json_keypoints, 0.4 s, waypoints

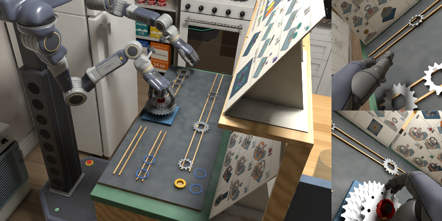R 435 6 90, 1 -1 -100, 99 -15 1, 82, tips 16 -1 125, 24 96 126, 6 96 125, -10 42 56, -22 42 51. L 438 367 55, 2 0 -100, -100 0 -2, 0, tips 64 -96 79, 23 -80 105, 5 -84 111, -14 -78 106, -32 -68 91. Base. Camera 780 -1077 899, -23 76 -61, 95 30 3
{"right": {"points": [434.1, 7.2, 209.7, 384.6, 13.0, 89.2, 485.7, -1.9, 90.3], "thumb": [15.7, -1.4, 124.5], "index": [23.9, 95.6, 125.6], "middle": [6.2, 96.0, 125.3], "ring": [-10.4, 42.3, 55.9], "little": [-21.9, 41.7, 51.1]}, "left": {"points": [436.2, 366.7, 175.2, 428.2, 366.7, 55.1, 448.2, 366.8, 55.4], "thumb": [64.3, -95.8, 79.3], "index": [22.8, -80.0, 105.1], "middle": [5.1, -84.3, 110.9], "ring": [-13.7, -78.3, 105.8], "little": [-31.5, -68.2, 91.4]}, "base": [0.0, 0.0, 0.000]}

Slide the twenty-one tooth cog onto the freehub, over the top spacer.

{"right": {"points": [434.0, 7.0, 207.0, 382.9, 13.1, 86.4, 487.2, -2.3, 87.5], "thumb": [15.5, -3.9, 124.4], "index": [24.3, 97.7, 125.2], "middle": [6.2, 98.1, 125.3], "ring": [-10.6, 42.6, 55.6], "little": [-21.5, 41.6, 51.0]}, "left": {"points": [436.1, 366.6, 175.4, 428.1, 366.6, 55.2, 448.1, 366.6, 55.5], "index": [22.8, -80.2, 105.1], "middle": [5.1, -84.2, 110.8], "ring": [-13.7, -77.8, 105.8]}, "base": [0.2, 0.0, 0.000]}
